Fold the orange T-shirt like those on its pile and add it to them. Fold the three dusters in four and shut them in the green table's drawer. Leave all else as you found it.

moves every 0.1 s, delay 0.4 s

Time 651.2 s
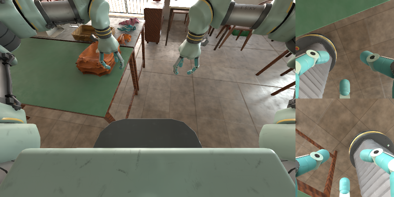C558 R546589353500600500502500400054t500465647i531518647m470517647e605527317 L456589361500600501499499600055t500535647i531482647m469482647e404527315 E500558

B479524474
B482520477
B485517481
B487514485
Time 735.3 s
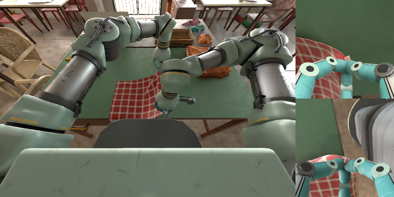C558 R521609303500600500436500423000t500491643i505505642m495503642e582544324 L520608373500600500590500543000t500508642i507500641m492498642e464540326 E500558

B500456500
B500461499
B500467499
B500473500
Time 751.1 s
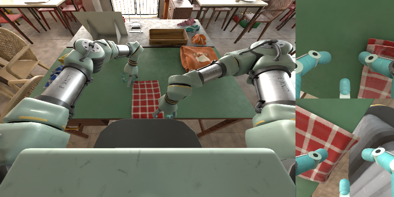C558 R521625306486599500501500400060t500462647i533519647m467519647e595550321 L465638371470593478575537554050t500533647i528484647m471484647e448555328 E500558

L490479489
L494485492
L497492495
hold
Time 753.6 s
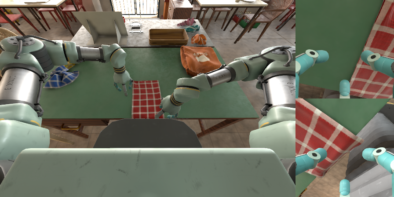C558 R522627306474597502514505401063t500460647i534520647m466520647e604552317 L465630345504599486566508574058t500537647i532481647m468482647e408548319 E500558

R505508498504492508500t500498500i502501500m498501500 L512502448504488482500t500503500i503498500m497498500
R506509495506491510500 L513505443503490482500
R507510492508490512500t500498500i503501500m498501500 L514507440503492483500t500503500i503498500m497498500
R506511490509489514500t500498500 L514511442502494483500
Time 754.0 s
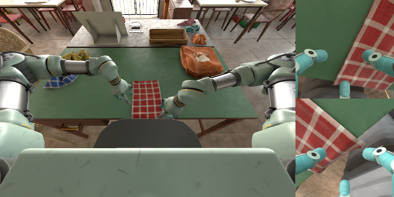C558 R523629306466594501522509403065t500459647i535520647m465520647e610555312 L469631330524597495554491584062t500539647i534480647m466481647e393555310 E500558

R505513489509489514500 L514513449502495483500
R503519492507491511500 L511519465501496486500
R500524495505494507500 L509523481501498491500
R497524498e497517497 L507524493
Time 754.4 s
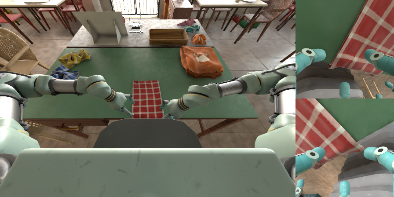C558 R525633305456590503530518406069t500457647i537521647m463521647e617559306 L474633313543590503541478588068t500542647i537479647m463479647e383565299 E500558

R493520499 L508520498
R489512499 L511512499500500499500
R484505499 L515505499
R479501499 L521501499
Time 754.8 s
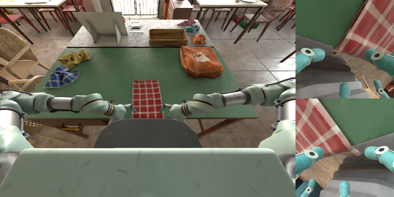C558 R525639304445583505536529411071t500456647i538521647m463522647e624566298 L478639303555583507534471589070t500543647i537478647m463478647e378576289 E500558

R476499499 L524499499
R477499499 L524499500
R480498500 L520499500
R486499499 L513499500
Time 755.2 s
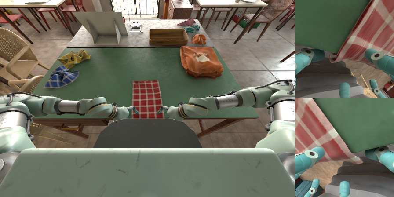C558 R522643303444583505537530412071t500456647i538521647m463522647e621570299 L482643302556583506534470589070t500543647i537478647m463478647e380581289 E500558

R493499499e492500507 L507499499
hold
hold
hold
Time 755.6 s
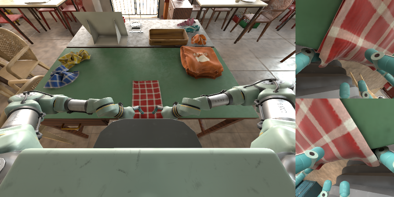C558 R515643303445583505537530412071t500456647i538521647m463522647e615574304 L489643302556583506534470589070t500543647i537478647m463478647e387585294 E500558

hold
hold
hold
L500499500
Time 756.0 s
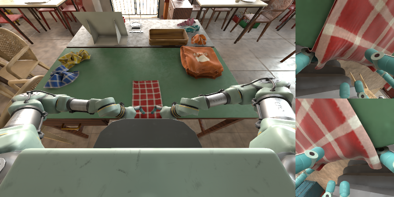C558 R513643303445583505536530412071t500456647i538521647m463522647e613574305 L490643303556583507533470589070t500543647i537478647m463478647e388586295 E500558

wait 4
R501500499t500503499i496498499m504498499 L500500499t500497499i496502499m503502499e501497502
R502501499t500509498i489494497m511494497 L499501499t500492498i490506498m510506498
R502502499t500503499i496498499m504498499 L498502499t500497499i496503499m504502499
R502502499t500512498i485492496m515492496 L497502499t500488497i486509496m515509496
R502501499t500501501i501501501m499501501 L497501499t500499501i501500501m500500501
R503500499t500505500i493496499m507496499 L497500499t500495500i493504499m507504499
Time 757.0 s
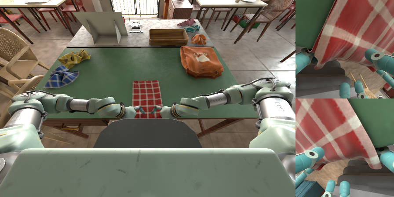C558 R513643303444583505536530412070t500457647i538521647m463521647e613574305 L490643303556583507533470589069t500543647i537479647m463478647e388586296 E500558

R503500499t500499501i504502502m496502502 L497500499t500501502i504498502m496498502
R503499499t500505499i493496499m506496499 Lt500495500i493504499m507504499
R503499499t500501501i501501502m499501502 L497499499t500499501i501499501m499499501
R503498499t500505499i493496498m507496498 L497498499t500493498i491505497m509505497
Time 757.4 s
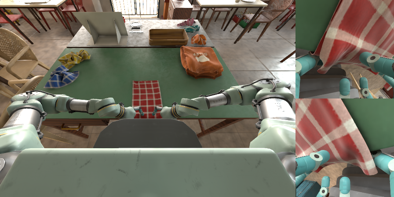C558 R514644303444583505537530412046t500467645i526515644m474515644e614575305 L490644303556583507533470589046t500533645i526485644m474485644e388585295 E500558

Rt500515495i482490492m518490492 L497497499t500482493i478512490m521512490
R502497499t500503501i498499501m502499501 L498497499t500472487i467519479m532519480
R502497499t500500502 L498497499t500474487i470517479m530517480
R503497499t500499502i501501503m498501503 L498497499t500486495i485509492m515509492
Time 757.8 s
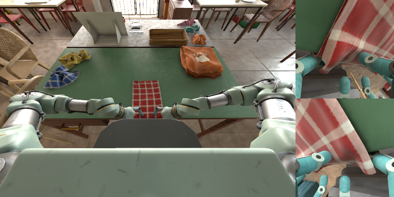C558 R515645303445583505537530412043t500469645i525514645m475514645e614575304 L489645303556583507533470589042t500531646i525486645m476486645e387585295 E500558

R503497499t500501501i502501502m498501502 L497497499t500495500i491503498m509503498
R503497499t500505498i493496497m507496497 Lt500497501i494502500m506502500
Rt500515494i482489490m518489490 L497498499t500496500i494501500m506501500
R502498499t500503501i498499501m502498501 L497498499t500495500i494501501m506501501
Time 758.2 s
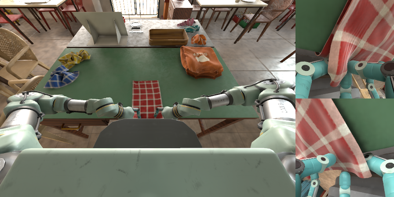C558 R516644303445583505536530412030t500474646i519511645m481511645e615574304 L488644303556583507533470589001t500511638i506498636m493498636e386585294 E500558

R503498499 L497498499t500497500i497499502m502499502
R503497499t500498502i502501503m498501503 L497498499t500501501i503496503m497496503
R503497499t500515493i482489489m518490489 L497497499t500505503i507494504m493495504
Rt500502501i500500501m500500501 Lt500506503i507495503m493495503
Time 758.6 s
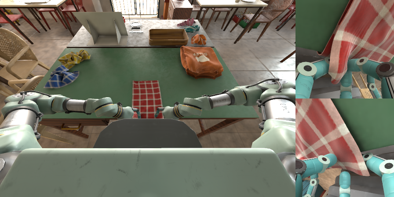C558 R517644303444583505536530412010t500484643i510506641m490506641e616573303 L487644303556583507533470589002t500512643i507498641m493498641e385584293 E500558

Rt500504499i494497498m506497498
R501499499t500511495i485493491m515493491
Rt500497502i505503503m495504503
Rt500494503i508506504m492506504
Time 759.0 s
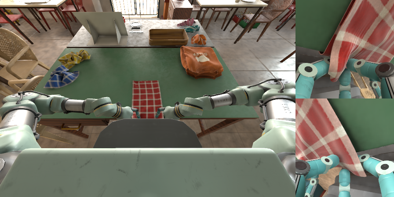C558 R518643303444583505536530412010t500485644i510506644m490506643e617573303 L486643303556583507533470589007t500512645i510495644m490495644e384583293 E500558

Rt500492503i509507504m491507504
Rt500496501i505504502m495503502
Rt500499500i501501500m499501500
Rt500501500i499499500m501499500
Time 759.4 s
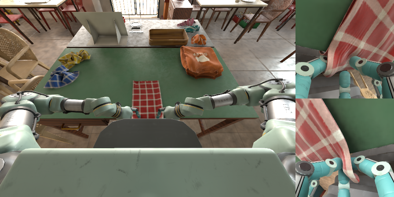C558 R518643303444583505537530412003t500489644i508503643m492503643e617572302 L486643303556583507533470589018t500517647i515492646m485492646e384583293 E500558

L500499499500499500500t500502500i502499500m498499500
L500498499498495501500
L500497500496490501500t500504500i503498500m497498500
L500497501494486501500
L500497501493484501500t500504500i503498500m497498500
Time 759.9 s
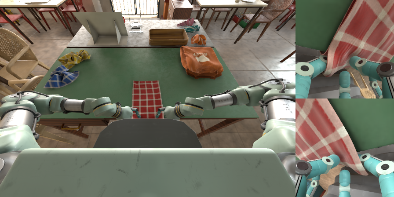C558 R518643304444583505537530412019t500483647i515509647m485509647e618572302 L486643303556583507533470589018t500517647i515492646m485491646e384583293 E500558

L500497501493484501500
L501497502494484501500t500503500i503498500m497498500
L501498502494484501500i502499500m498499500e505505503
L501498502494484501500i502499500m498499500
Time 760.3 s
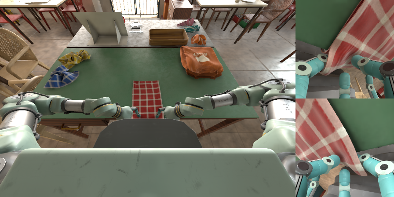C558 R518643304444583505536530412018t500483647i515509647m485508647e617572302 L486643303554584509524475594025t500521647i518490646m482490646e384584292 E500558

L500498502493484502500t500501500
L500498503493484502500t500502500i502499500m498499500
L500498503493484502500
L501499503494485502500
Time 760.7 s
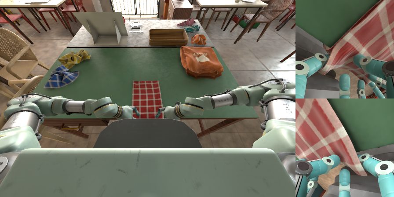C558 R518643304444583505537530412018t500483647i515509647m485508647e617572302 L486642304551585512506482598031t500524647i520488646m480488646e386587292 E500558

L501500503495488502500
L501502503497492501500
L500502502
hold
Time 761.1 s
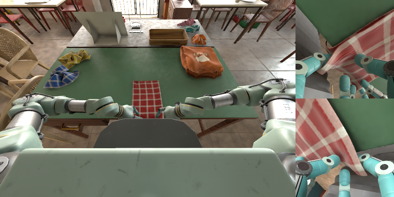C558 R518643304444583505536530412018t500483647i515509647m485508647e617572302 L486642306547587514489490599035t500526647i522487647m478487646e388588293 E500558

hold
Lt500497500i498501500m502501500
Lt500492497i491505496m509505496
L499499499t500484493i481511491m518511491
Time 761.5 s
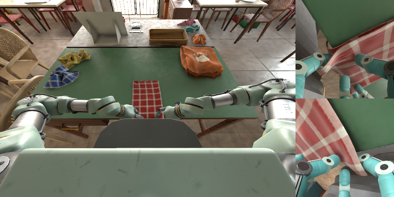C558 R518643304444583505536530412018t500483647i515509647m485508647e617572302 L486642307545588515480494598036t500526647i522487647m478487646e389590294 E500558

Lt500482492i478513488m522513488
Lt500486493i483510490
Lt500492497i490506494m510505495
L499499499t500494498i491504496m509503497
L499499498
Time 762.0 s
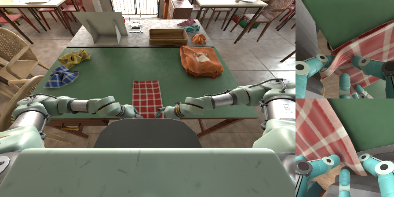C558 R518643304444583505536530412018t500483647i515509647m485508647e617572302 L486643307545588515480494598019t500518644i515491643m485491643e389590294 E500558

L498499498t500491496i487507493m513506493
L498499497t500487494i483509489m516508490
L497499497t500484492i480511486m519510487
L497499496t500482490i477512483m522511484
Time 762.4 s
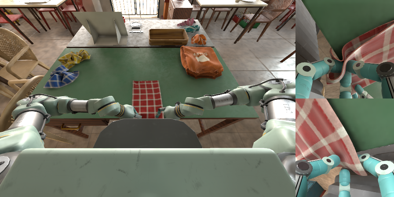C558 R518643304444583505536530412018t500483647i515509647m485508647e617572302 L485643307545588515480493598001t500510642i507497640m493497640e389590294 E500558

L497498496i478512484m521510485
L498499496t500485491i480511486m519509487
L499499497t500488493i484509489m516507490
Lt500490495i487508492m513506493
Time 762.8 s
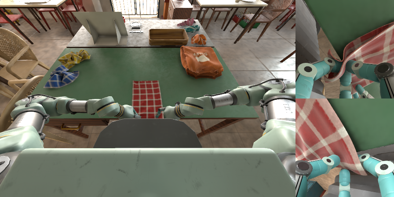C558 R518643304444583505536530412018t500483647i515509647m485508647e617572302 L485642306545588515480493598000t500508643i507496642m493498641e388590293 E500558

Lt500492497i489506494m510504495
Lt500494497i491505495m508503496
Lt500495498i493504497m506502497
Lt500498499i496502499m503500499
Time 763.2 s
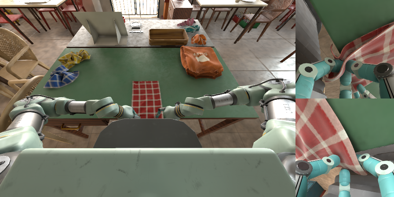C558 R518643304444583505536530412018t500483647i515509647m485508647e617572302 L484642305545588515480493598000t500509643i507496642m493498642e388589292 E500558

Lt500499500i498501500m501499500
Lt500500501i499500500m500498501
Lt500501500i500500501m499498501
Lt500501501i501499501
Lm499498502
Lt500501501m498499502
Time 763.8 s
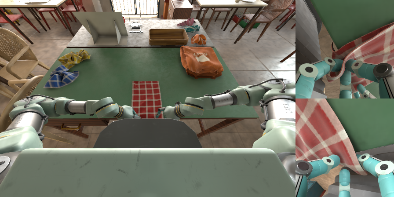C558 R518643304444583505536530412018t500483647i515509647m485508647e617572302 L484642305545588515480494598002t500510645i508496644m492497644e388589292 E500558

hold
hold
Li501500501
Ri498499499m501499499 Lm500499500
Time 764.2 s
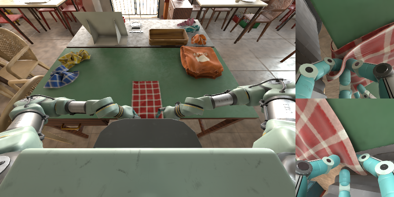C558 R518643304444583505536530412018t500483647i515509647m485508647e617572302 L484642305545588515480494598005t500511646i509495645m490494646e388590292 E500558

R501498499t500504498i494497497m506497497 Lt500502501i502499501m499499500
Rt500503500i497498500m503498500 L501498499t500504501i503498501m497498501
R503498500t500506497i493496496m507496496 L501497500t500506501i505497501m495497501
R504498501t500513494i484490490m516491490 L502496500m496498500
R504498501t500503501i498499501m502499501 L501495500t500505500i505497500m496497500
R503497501i504503503m496504503 L501495499i503498500m497498500
R502498500t500506497i490495494m509497495 L500495499t500504500i504498500m496498500
R502498500t500520488i474485480m525486481 L500495499501502500500t500503500i503498500
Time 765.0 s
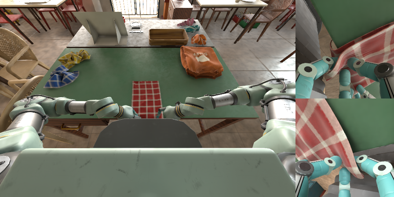C558 R519643304444583505537530412009t500486646i510506646m489506645e618572302 L484642305545588515480494598012t500514647i512493647m488493647e388590293 E500558

Rt500527480i465480468m534481469 L498495499502505500500t500505500i504497500m496498500
Rm532483471 L496494499503508499500t500503500i503498500
Ri466482470m531484472 L495494499503510499500t500505500i505497500m495497500
Rt500525482 L494494499504510499500t500503500i503498500m497498500
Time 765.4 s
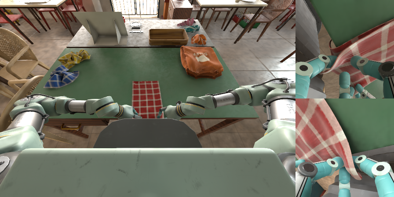C558 R520642304444583505536530412004t500490646i509505646m491505645e619571301 L484641306545588515480493598022t500520647i517490647m483490647e388589293 E500558

L494496499504510499500t500506500i505497500m495497500
L494497499504509498500t500503500i503499500m497498500e490489495
L494498498503508498500t500506500i505497500m495497500
L495498498503507498500t500503500i503499500m497498500
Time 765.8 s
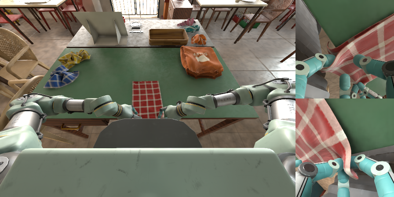C558 R520642304444583505537530412000t500492644i510503644m494501643e619571301 L484640305547587514487491599032t500524647i521488647m479488647e386587293 E500558

L495498498503507498500t500506500i505497500m495497500
L496498498503506497500t500503500i503498500m497498500
L496498498503506497500t500506500i505497500m495497500
L496498497503506497500t500503500i503498500m497498500
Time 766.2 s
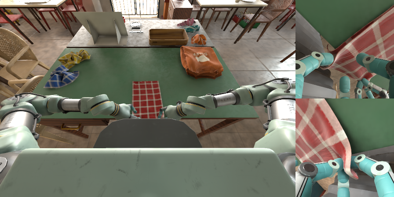C558 R520642304444583505537530412000t500492644i510503644m494501643e619571301 L482639305549586513497487599042t500529647i525485647m475486647e383584291 E500558

L496498497503506498500t500506500i505497500m494497500
L496499498504506498500t500503500i503498500m497498500
L497499498504507498500t500506500i505497500m495497500
L497499498503507498500t500503500m497498500
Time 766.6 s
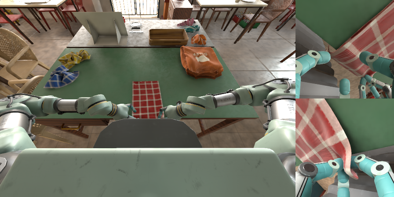C558 R520642304444583505537530412000t500492644i510503644m494501643e619571301 L480638305553584512505483598055t500536647i531482647m470482647e380582288 E500558

L498499498503507497500t500506500i506497500m495497500
L498499498503506497500t500503500i503498500m497498500
L499499498503505498500t500506500i505497500m494497500
L499499498502505498500t500503500m497498500
